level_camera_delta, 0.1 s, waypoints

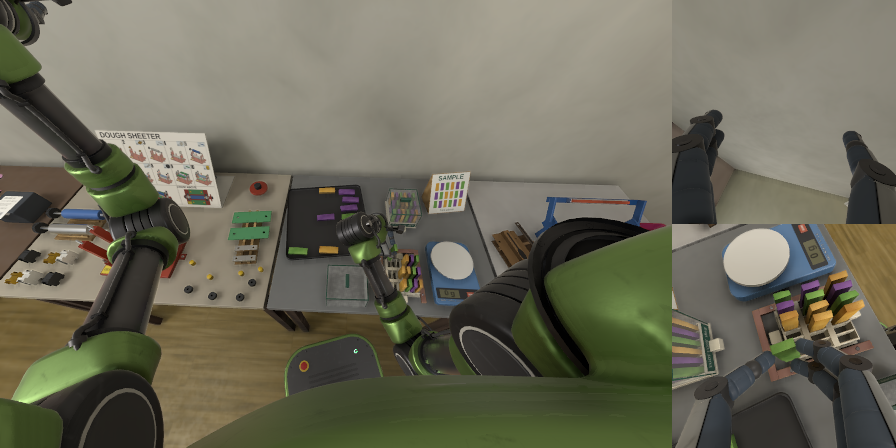R 187 673 344, 53 84 -10, -28 6 -96, 18, tips 0 -18 145, 12 21 147, -12 14 145. L -499 53 507, -39 -28 88, -22 95 21, 126, tips 0 75 145, 12 -74 147, -12 -74 147. Base. Head -14 57. Camera 781, 0 84 54, 100 0 0

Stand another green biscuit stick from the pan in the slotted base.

R523504484499500482486t500504499i500490497m500500500 L500500500499500500500 B500500500 E501500
